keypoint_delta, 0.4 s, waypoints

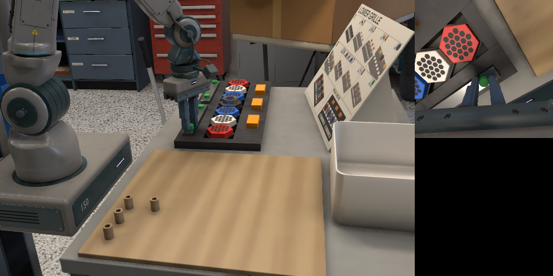R -62 403 1004, 1 100 0, -67 1 -74, 18. Camera 1276, -2 41 91, 100 5 0

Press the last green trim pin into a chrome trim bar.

R500491500506500507494500494
